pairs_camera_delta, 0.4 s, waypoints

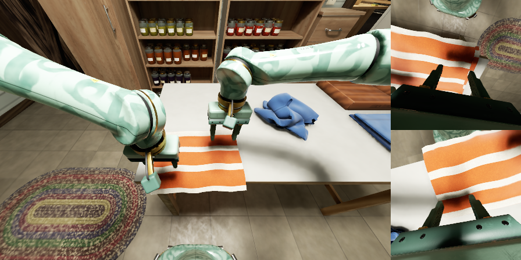R 93 20 432, 1 71 71, -100 1 0, 60. L -93 96 374, 0 57 82, -100 0 -1, 60. Base. Head 0 49. Camera 427, 0 -66 -75

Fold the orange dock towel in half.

R: position x=-33 y=-32 z=+34 rotation rx=-6.3 ry=-0.4 rz=+0.3 grip=-10 | L: position x=+33 y=+4 z=+4 rotation rx=+0.9 ry=+0.0 rz=+0.0 grip=-10 | base forward=+0 left=+0 turn_left=+0.0
